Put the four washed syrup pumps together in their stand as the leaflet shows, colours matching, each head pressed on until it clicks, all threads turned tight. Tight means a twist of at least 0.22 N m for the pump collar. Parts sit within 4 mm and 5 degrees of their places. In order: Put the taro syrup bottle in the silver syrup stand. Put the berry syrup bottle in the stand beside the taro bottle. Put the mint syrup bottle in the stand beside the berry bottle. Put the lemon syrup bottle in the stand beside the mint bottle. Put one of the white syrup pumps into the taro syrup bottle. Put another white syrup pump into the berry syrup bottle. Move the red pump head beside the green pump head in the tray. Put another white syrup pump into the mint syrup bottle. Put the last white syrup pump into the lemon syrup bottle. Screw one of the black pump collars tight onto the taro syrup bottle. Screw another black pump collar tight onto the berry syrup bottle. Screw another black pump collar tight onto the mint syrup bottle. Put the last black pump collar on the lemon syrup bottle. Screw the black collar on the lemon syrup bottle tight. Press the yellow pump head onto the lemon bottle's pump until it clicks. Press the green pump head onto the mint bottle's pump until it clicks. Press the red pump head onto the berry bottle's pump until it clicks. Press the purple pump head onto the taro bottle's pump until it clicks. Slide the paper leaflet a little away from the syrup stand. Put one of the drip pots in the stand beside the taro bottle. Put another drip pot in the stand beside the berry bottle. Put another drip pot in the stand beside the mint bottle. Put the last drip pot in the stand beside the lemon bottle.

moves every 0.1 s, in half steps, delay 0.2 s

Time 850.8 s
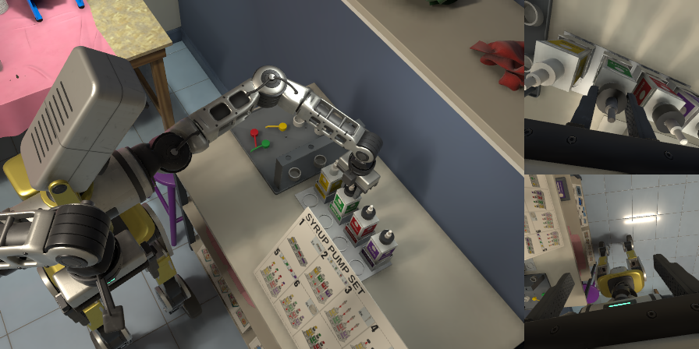C558 R452682306500600500421500438110e385653311 L575791419500600501559500420037e512718450

L500502500499540502500
L499502497500540500500
L499502497498542499500
L498502499498542499500
L499502497499540502500
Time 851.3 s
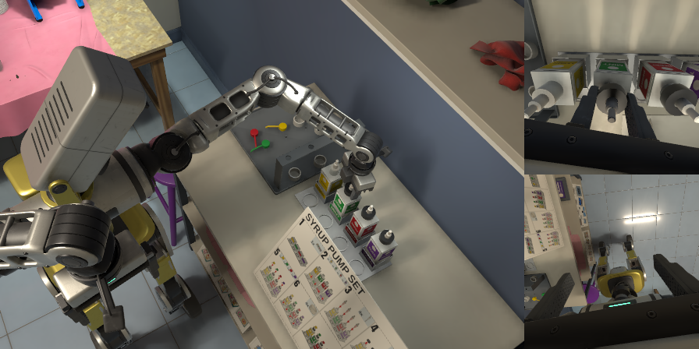C558 R452682306500600500421500438110e385653311 L575791419500600501525501403037e512718450

L499502497499532502500
L500500500500486500500
hold
hold
hold
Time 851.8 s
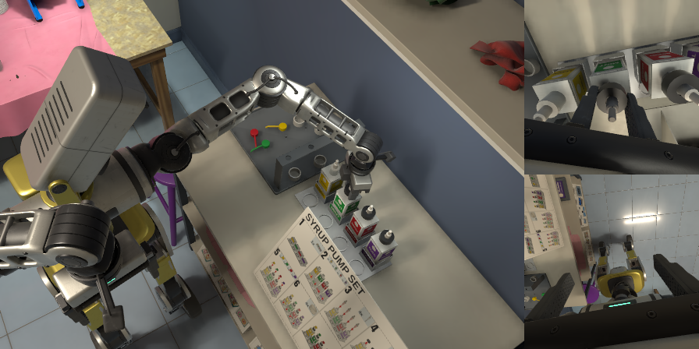C558 R452683306500600500421500438110e385653311 L574791419500600501513501401037e512718450

hold
L502500501501516498500
L502500501501532498500
L499500502500538500500
L500500500500534500500
L500500500500524500500
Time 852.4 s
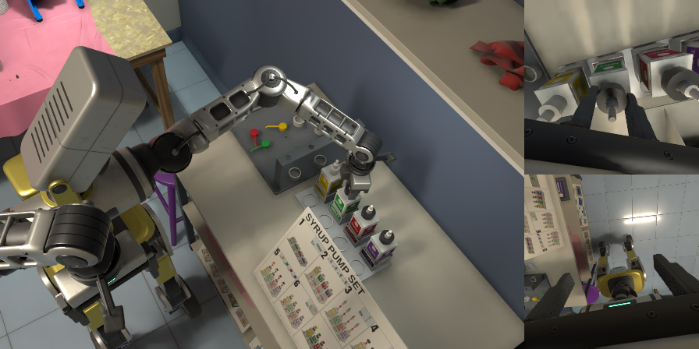C558 R452682306500600500421500438110e385653311 L575791419501600501500501400037e512718450

L500500500500512500500
hold
hold
L498500499502504501515
hold
hold
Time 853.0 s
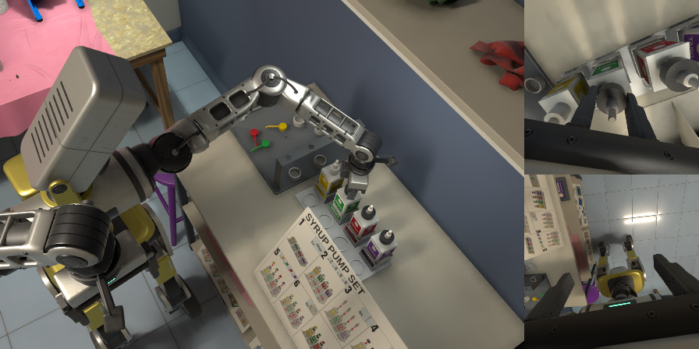C558 R452683306500600500421500438110e385653311 L575791419501600500488500401037e512718450

hold
hold
hold
L500492500
L500474500
L498458504498498499500
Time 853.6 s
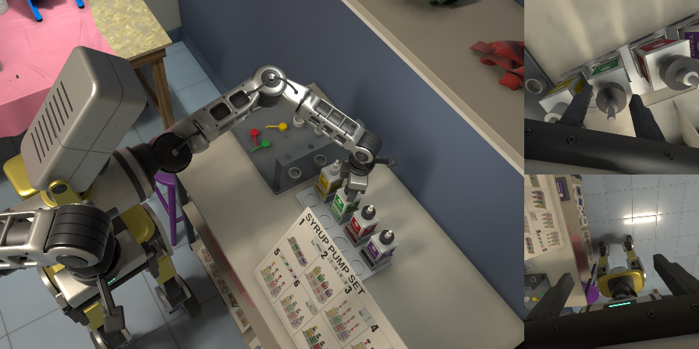C558 R452683306500600500421500438110e385653311 L574791419500600501486501401052e512718450

L491448509497496496500
L482446527498494495500
L472446551500488491500
L467456577500480487500
L467474602502474483500e418456550
